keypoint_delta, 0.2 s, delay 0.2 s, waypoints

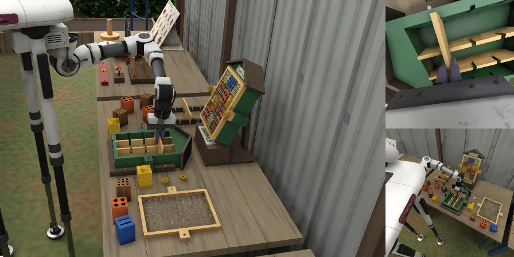R -91 894 1409, -9 100 -2, -97 -9 -22, 8. Base. Camera 1730, 3 51 86, 100 -6 0

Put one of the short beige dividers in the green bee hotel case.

R503503501495500498510501501 B500500500
